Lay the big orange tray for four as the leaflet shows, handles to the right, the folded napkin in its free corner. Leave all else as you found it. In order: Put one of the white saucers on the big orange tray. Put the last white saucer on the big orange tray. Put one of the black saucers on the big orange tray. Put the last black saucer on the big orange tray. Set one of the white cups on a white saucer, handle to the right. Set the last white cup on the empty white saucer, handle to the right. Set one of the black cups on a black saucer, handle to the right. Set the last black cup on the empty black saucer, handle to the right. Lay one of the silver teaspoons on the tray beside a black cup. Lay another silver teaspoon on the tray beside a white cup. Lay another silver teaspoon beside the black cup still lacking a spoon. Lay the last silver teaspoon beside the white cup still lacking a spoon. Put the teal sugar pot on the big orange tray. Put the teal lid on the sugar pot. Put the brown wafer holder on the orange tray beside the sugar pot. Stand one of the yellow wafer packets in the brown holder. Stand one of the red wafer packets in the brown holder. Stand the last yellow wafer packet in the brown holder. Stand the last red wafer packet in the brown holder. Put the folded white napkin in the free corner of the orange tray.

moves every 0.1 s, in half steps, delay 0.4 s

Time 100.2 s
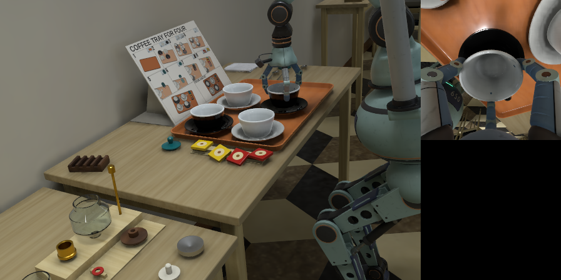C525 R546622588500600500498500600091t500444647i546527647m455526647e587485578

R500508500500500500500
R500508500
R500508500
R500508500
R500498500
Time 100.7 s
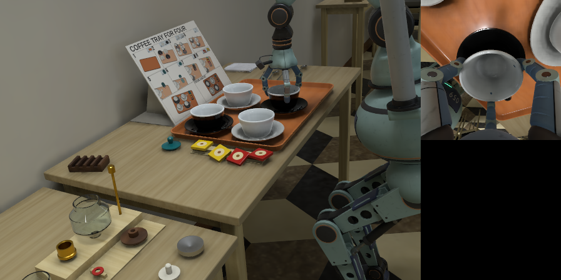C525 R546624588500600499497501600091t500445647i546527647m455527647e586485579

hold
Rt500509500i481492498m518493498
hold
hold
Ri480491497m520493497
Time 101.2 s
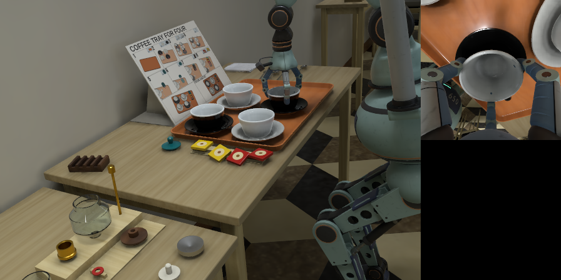C525 R546625588500600500497500600091t500445647i546527647m456527646e584486579

R500500500t500508500
Rt500504501i486494500m513496500
Rt500494502i500501503m499502503
Rt500482502i516509503m482510503
Rt500475499i523512500m476513500
Rt500483499i518509498m481509498
Rt500492499i512506497m488506497
Rt500496499
Rt500496499
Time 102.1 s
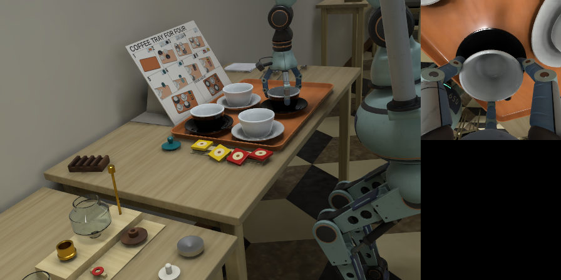C525 R546625588500600500497500600102t500438649i549530649m451530649e584486579

R500498500t500504499i496497499m504497499
R500488500t500513500i490494500m510494500
R501476502
R501462502t500510499i491495499m509495499
R500452504t500506499i491495499m509495499
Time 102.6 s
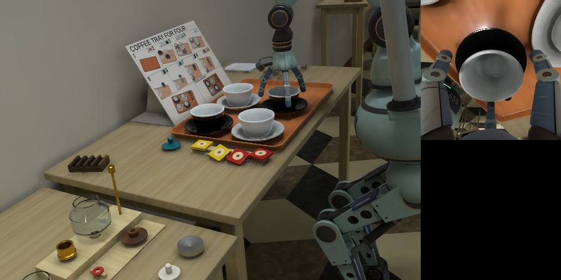C525 R546625588500600499497501600142t500418647i571541647m429541647e584486579

R499456521500494500500t500505500i491495500m509495500
R500466540500488500500t500505500i490494500m510494500
R499480552501484497500t500507500i489494500m511494500
R499490556501482497500t500508500i490494500m510494500
R498498559500482500500t500508500i490494499m510494499
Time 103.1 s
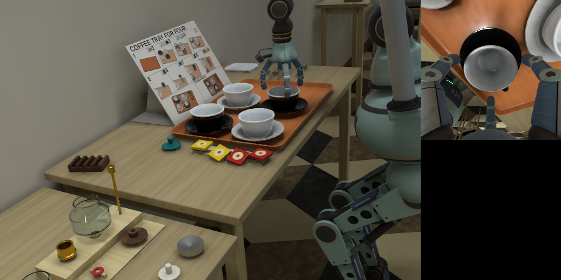C525 R546618589500600499497501600115t500433647i557533647m443533647e592483577

R499504561500482500500t500508500i490494495m510494495
R500506558502482499500t500508500i489494492m510494492
R500508558502480499500t500508500i488493488m512493488
R500510558502480499500t500511495i490494490m510494490
R498510559500482500500t500512492i491495494m510495494
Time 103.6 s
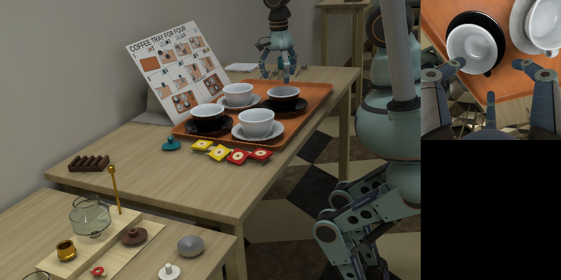C525 R545612602500600499482501598086t500444647i542524646m458524646e594483578

R500510558500482500500t500512490i492495498m509495498
R500510558503482501500t500513490i495497499m509495499
R500510558503482501500t500510494i495497500m505497500
R500510558500482500500t500507497i496498500m504497500
R498512559500482500500t500505499i496498500
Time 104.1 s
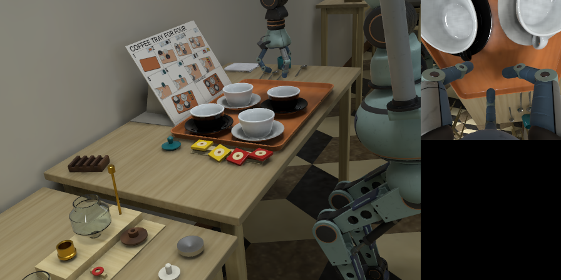C525 R545615619500600499465501594050t500459642i525514633m475515633e588486585

R498510559502482499500t500505499
R500510558502482499500t500505500m501500500
R500510558502482499500t500503499i499499499m502499499
R500510558500482500500t500504498i496497497m505497497
R500510558500482500500t500501499i498499499m501499499
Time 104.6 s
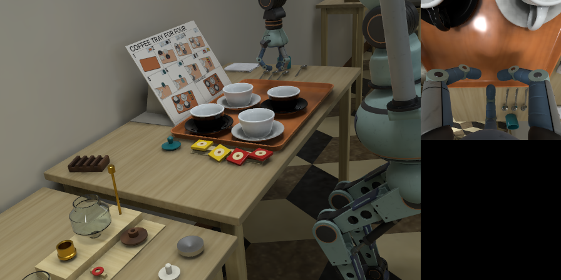C525 R545617635500600499449501586028t500474633i518510633m483509633e584490593

R500512558503482501500t500504499i495497498m504498498
R500512558503482501500t500500501i500500501m499501501
R499510556500482500500t500501501i502502502m497502502
R500510558500482500500
R498510559502482499500
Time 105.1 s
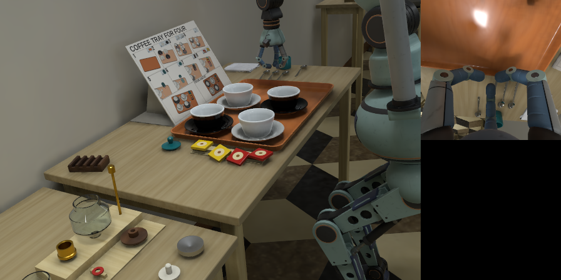C525 R545620651500600499435501576018t500480631i514508631m487507631e580496603

R500510558502482499500
R500510558500482500500i501500500
R499510556500482500500
R500510554503482501500
R500510549503484501500
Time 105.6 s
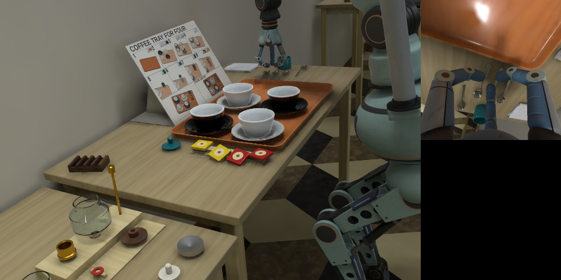C525 R544623667500600500423500563020t500481632i515509632m484509633e578503613

R499506538500488500500
R500504527500492500500
R500502513
hold
hold
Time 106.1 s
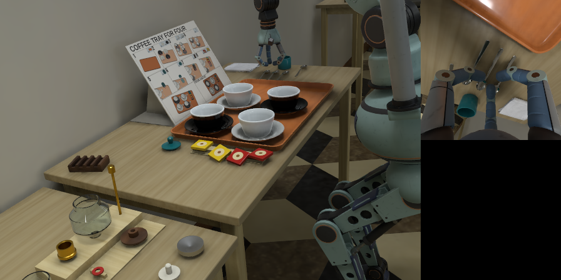C525 R544626682500600500413500549021t500481632i516509632m484509633e577511622

hold
hold
R504506509
R509514518
R507530514
R504544504
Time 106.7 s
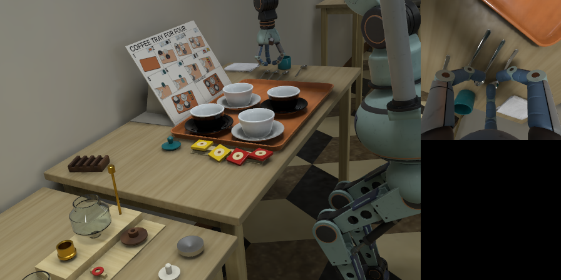C525 R544626686500600500411500546021t500481632i516509633m484509633e577513624

R501542502
R500534500
R500524500
R499518498
R499512498
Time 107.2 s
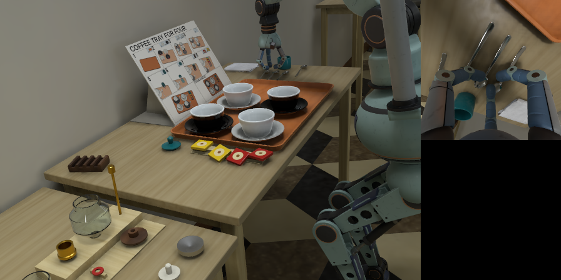C525 R546632689500600500411500546021t500481632i516509633m484509633e576517627

R500504500
hold
hold
hold
R500502500
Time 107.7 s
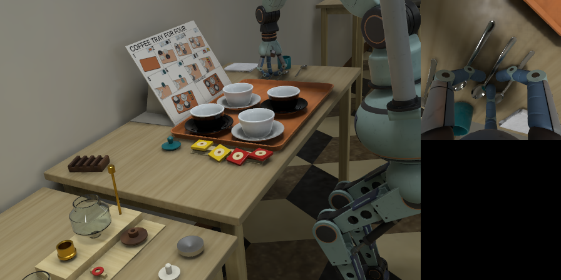C525 R545639688500600500411500546021t500481632i516509633m484509633e575520629

R500506500
R500500500
Rt500500501
hold
hold
hold
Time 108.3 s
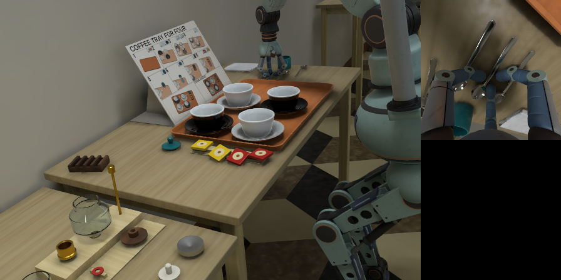C525 R546639689500600500411500546021t500481632i516509633m484509633e575521629

hold
R500494500t500503500i498499500m502499500
R500488500t500505500i496498500m505497500
Rt500505500
Rt500505500i496498500m505497500
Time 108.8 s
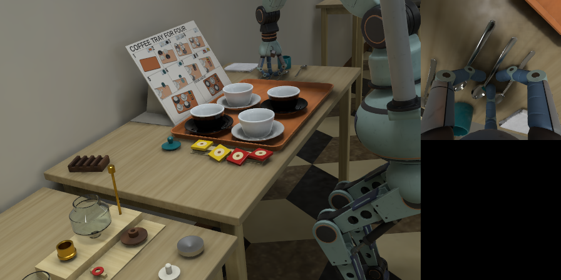C525 R546639689500600500411500546021t500481633i516509633m484509633e575520629

R500500500t500504500i496497500m505497500
Rt500505500i496497500m505497500
Rt500505500i496497500m505497500
Rt500505500i495498500m505497500
Rt500505500i495498500m504498499
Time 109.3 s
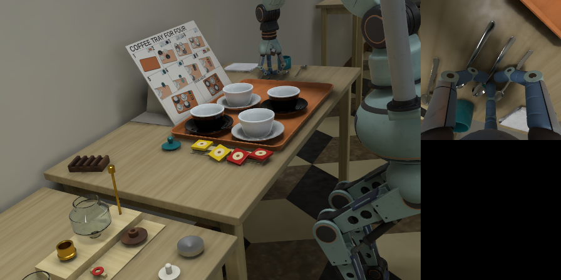C525 R546637689500600500411500546011t500487633i512507633m489507633e575520629

Rt500502499i498499499m502498498
Rt500502498i497498497m504497496
Rt500503497i496497496m505496496
Rt500504498
hold
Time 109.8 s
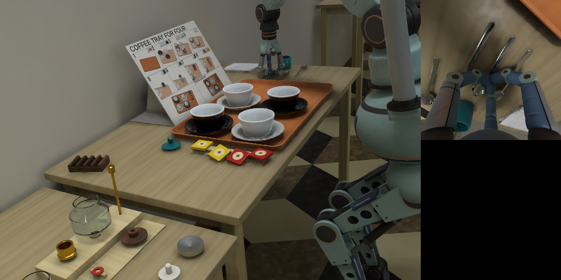C525 R546637689500600500411500546000t500493634i507504634m494504634e575519629

hold
R500496500
R499478498
R497456495499498498500
R487434473501488497500
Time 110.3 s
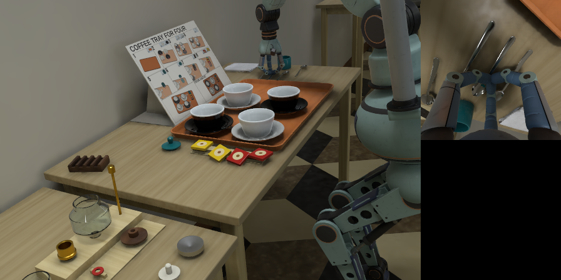C525 R546637689500600500411500546000t500493633i507504633m494504634e575519629

R473424449505478497500
R461432421506466495500
R453450405505458493500
R449466400503456492500
R448474399503454492500
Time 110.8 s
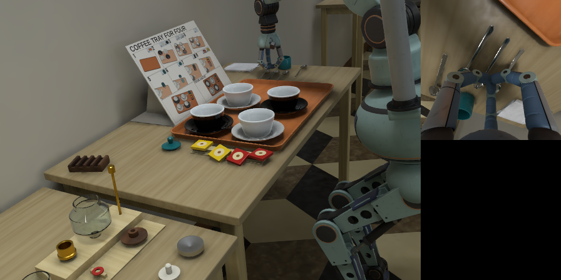C525 R544628686501600501410500543000t500494633i507504633m494504634e576514624

R446478395505454491500
R445480393505454491500
R447482392504454489500t500503498
R448480394504454489500m505497497
R446480395501454488500
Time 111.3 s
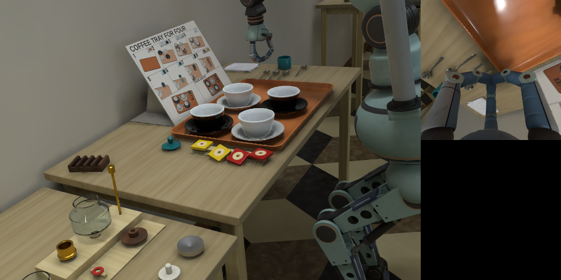C525 R532615661505600507400505506000t500494633i507504633m494504634e574500605

R446480395501454488500t500502498
R446482395501456488500
R448484394500456487500
R445488393499454485500m504498497
R446496395501456484500i496498498
